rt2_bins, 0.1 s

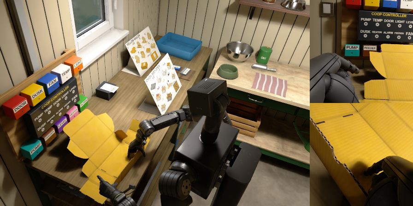R 432 -49 26, -35 5 -94, 85 43 -29, 58, tips 13 -7 103, 13 91 103, 5 37 62, -9 34 55, -18 33 50. L 422 207 100, 59 -58 -56, -81 -41 -43, 61, tips 13 11 103, 13 -89 104, 5 -37 63, -9 -34 56, -18 -33 50. Base. Camera -116 712 1210, 39 -66 -64, -83 -55 6

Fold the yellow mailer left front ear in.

0 128 128 128 128 128 128 81 128 128 128 128 128 128 128 128 128 128 128 128 128 128 128 127 130 124 122 129 136 63 128 128 128 128 128 128 128 128 128 128 128 128 128 128 128 128 128 128
